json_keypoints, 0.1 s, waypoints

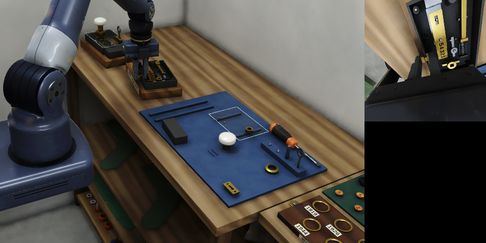R 464 282 56, 1 -1 -100, 98 -20 1, 19. Base. Camera -147 -972 755, 45 72 -53, 87 -50 7
{"arm": {"points": [463.2, 282.4, 175.5, 444.9, 285.6, 55.4, 483.0, 277.9, 55.6]}, "base": [0.0, 0.0, 0.000]}

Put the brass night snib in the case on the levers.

{"arm": {"points": [464.4, 282.2, 172.5, 454.2, 284.0, 52.6, 473.8, 280.2, 52.5]}, "base": [-0.2, 0.1, 0.000]}
